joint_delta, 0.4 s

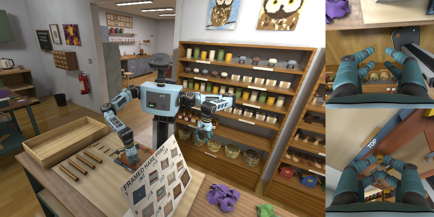R joints 73 19 -83 77 -95 83 23, 494 -21 62, -11 17 -98, -84 -54 0, 13, tips 18 -14 130, 19 15 130, -19 5 127, -19 -5 127. L joints 67 101 -56 132 -79 96 -76, 321 372 212, 0 0 -100, -32 -95 0, 21, tips 18 19 131, 19 -19 131, -19 -19 131, -19 19 131. Torso joints 722. Base. Camera 1159 336 787, -87 -25 -42, -29 96 4

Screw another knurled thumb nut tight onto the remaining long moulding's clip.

R489528507554448454847487t500523489i500465479m500478486r500523485 L500501500500500500500499t500500500i500500500m500500500r500500500 B500500500
